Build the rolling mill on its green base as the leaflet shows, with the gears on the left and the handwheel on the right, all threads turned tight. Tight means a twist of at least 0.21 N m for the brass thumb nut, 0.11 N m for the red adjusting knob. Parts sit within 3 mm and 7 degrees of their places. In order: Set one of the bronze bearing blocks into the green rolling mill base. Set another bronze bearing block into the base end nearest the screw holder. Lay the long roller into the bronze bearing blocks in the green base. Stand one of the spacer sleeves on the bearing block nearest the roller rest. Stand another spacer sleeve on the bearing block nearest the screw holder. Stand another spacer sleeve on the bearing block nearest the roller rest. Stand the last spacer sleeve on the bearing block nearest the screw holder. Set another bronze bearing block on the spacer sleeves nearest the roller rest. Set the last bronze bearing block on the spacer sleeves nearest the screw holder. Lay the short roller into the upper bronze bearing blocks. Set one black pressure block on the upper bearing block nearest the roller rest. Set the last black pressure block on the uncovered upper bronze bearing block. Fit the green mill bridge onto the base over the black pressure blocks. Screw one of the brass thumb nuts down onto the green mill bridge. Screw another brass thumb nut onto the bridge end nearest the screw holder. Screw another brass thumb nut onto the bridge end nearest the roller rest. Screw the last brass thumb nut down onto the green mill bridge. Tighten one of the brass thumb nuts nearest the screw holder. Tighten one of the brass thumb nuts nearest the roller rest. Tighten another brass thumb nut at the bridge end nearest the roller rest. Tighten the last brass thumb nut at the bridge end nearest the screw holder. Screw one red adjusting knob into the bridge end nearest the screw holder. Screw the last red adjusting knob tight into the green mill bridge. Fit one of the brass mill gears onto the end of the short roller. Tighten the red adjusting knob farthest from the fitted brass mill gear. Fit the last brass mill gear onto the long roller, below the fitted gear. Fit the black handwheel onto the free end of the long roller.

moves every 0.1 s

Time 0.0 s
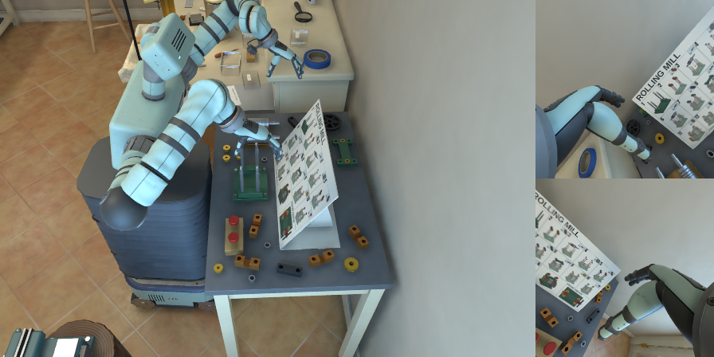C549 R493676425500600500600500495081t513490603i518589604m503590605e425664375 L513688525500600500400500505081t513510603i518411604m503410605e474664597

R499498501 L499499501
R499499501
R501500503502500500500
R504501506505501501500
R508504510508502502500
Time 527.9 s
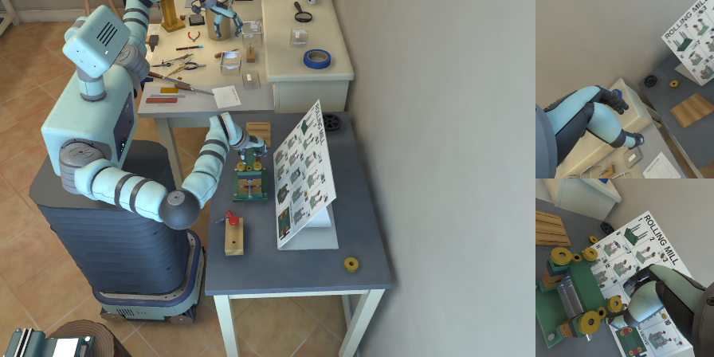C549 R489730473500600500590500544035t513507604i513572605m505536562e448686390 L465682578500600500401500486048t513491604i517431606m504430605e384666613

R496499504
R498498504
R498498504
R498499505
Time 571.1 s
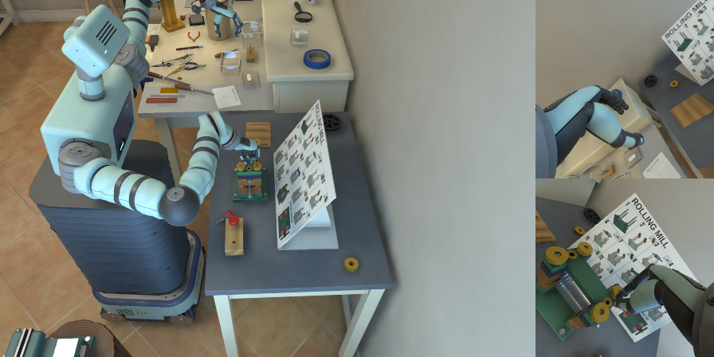C549 R484730470500600500597500523000t513533605i514544606m506537562e448684391 L465682578500600500401500486048t513491604i517431606m504430605e384666613

Rt500507498i501492498
Rt501508497i502491497m500500497
Rt500504498i501494498
Rm500500497
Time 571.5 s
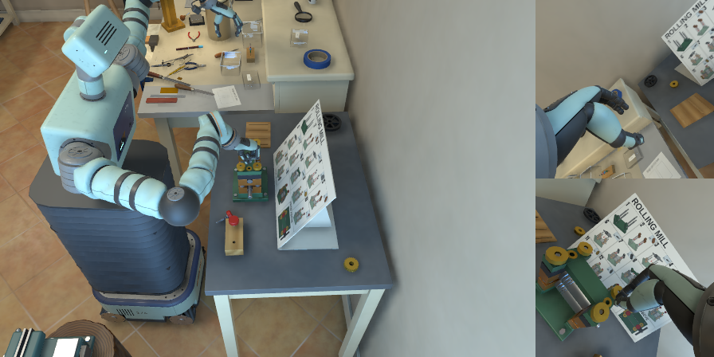C549 R484730470500600500597500523000t513535605i515543605m506537560e448684391 L465682578500600500401500486048t513491604i517431606m504430605e384666613

Rm500500497
Ri501496499
hold
R499498500
hold
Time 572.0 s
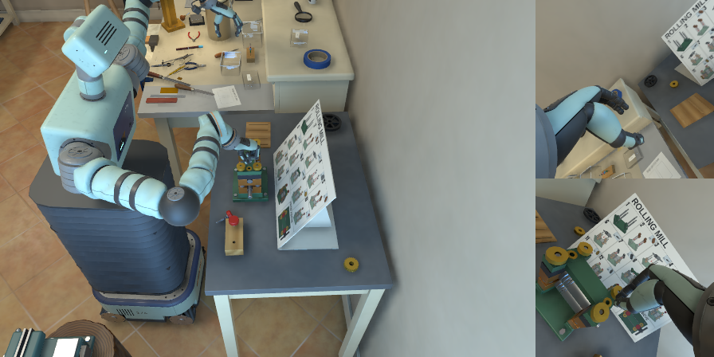C549 R484730470500600500597500523000t512534604i515543605m506537557e448684391 L465682578500600500401500486048t513491604i517431606m504430605e384666613

hold
Rt500504499
hold
R499498499500501500500
R499498499500508500500
R498499499500515500500i500497499
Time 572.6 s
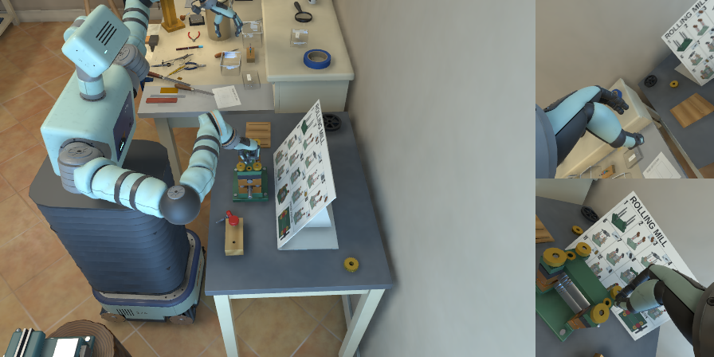C549 R485730470500600500598500520000t512534605i515542605m506537557e449683392 L465682578500600500401500486048t513491604i517431606m504430605e384666613

R498499499500517500500t500504498
R499498500500518500500
R499498499500518500500t501503498
R499498499500518500500
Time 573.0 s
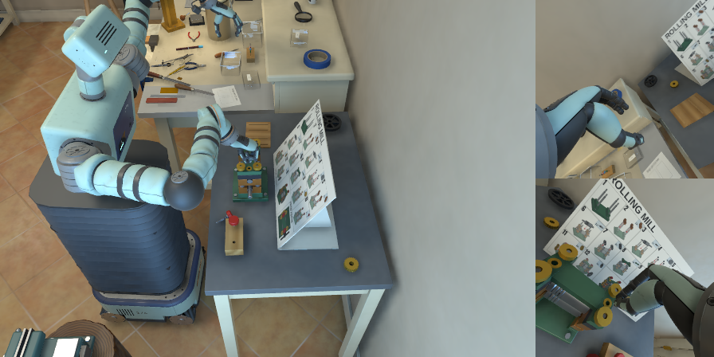C549 R484730470500600500600500490000t512533604i514542605m506537557e451678398 L465682578500600500401500486048t513491604i517431606m504430605e384666613

R499498499500518500500
R499498499500518500500
R498499499500518500500
R499498499500516499500t500504499
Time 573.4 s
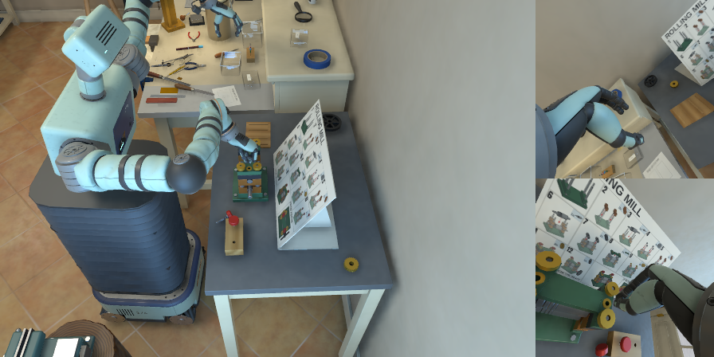C549 R484730470500600500593500463000t512533604i515542605m506537557e452672406 L465682578500600500401500486048t513491604i517431606m504430605e384666613

R499498499500510500500
hold
Ri501498499
hold
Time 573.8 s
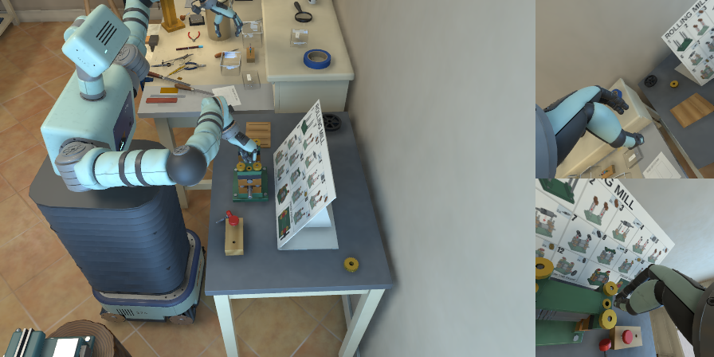C549 R484730470500600500589500455000t512533604i515542605m506537557e452670408 L465682578500600500401500486048t513491604i517431606m504430605e384666613

Rt500503499
Rt500497500i499506501m500500501
Rt500486500i498519502m500500503
Rt500479500i498526502m500500505
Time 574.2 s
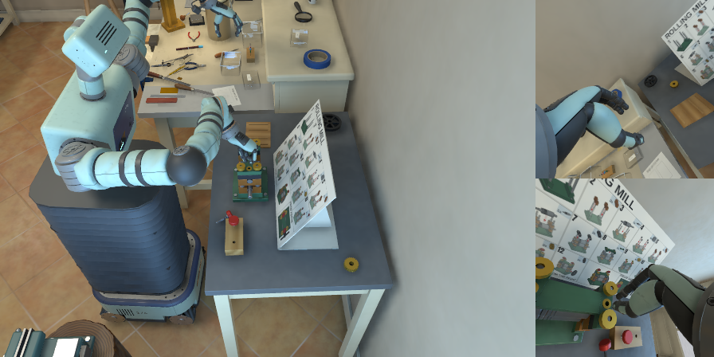C549 R484730470500600500589500455000t512528604i515545606m506537558e452670408 L465682578500600500401500486048t513491604i517431606m504430605e384666613

Ri498523500
hold
hold
Rt501499500
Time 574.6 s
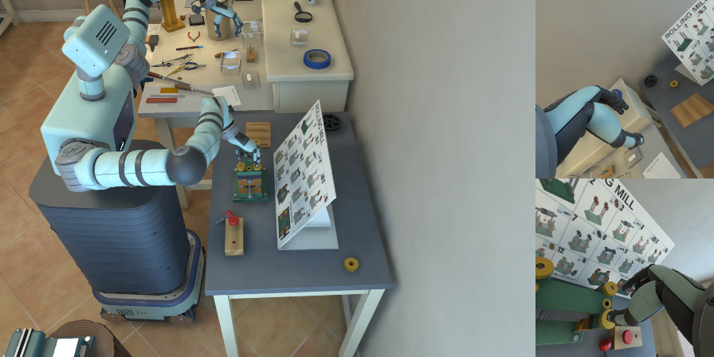C549 R484730470500600500589500455028t512511604i513567606m506537562e452670408 L465682578500600500401500486048t513491604i517431606m504430605e384666613

Ri500501499
Ri500500499
hold
Rt500501500i500499500
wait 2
R512498503t500495500i500506500
R525498506
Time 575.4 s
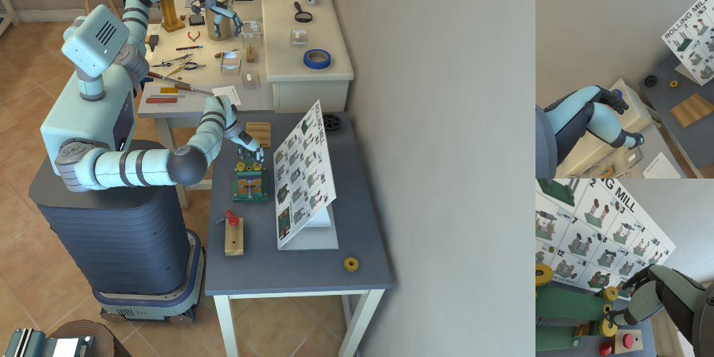C549 R488730471500600500589501455031t513510604i513570606m506537562e452670409 L465682578500600500401500486048t513491604i517431606m504430605e384666613

R525499499t500495500
R520498492500500499500
R510498492
hold
